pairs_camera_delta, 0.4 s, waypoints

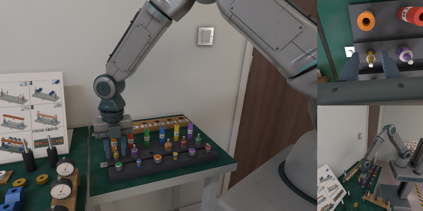R -139 152 609, -1 94 35, 95 -11 30, 38. Base. Camera 392, 1 -94 -35

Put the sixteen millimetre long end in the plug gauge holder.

position x=+0 y=+2 z=+1 rotation rx=+0.1 ry=+0.0 rz=+0.1 | base forward=+0 left=+0 turn_left=+0.0
